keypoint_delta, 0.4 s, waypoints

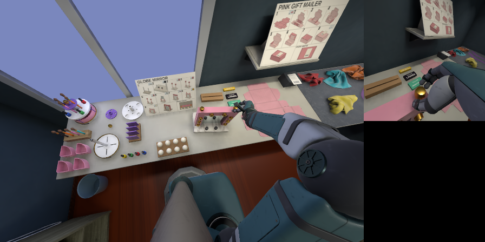R 329 640 357, -28 89 37, 79 0 61, 37, tips 15 21 124, 24 72 125, 6 74 126. Base. Head 80 67. Camera 913, 0 92 39, 100 0 0

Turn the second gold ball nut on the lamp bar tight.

R463486546597526398541526428t500499500i500500500m500499500 B500500500 E500500
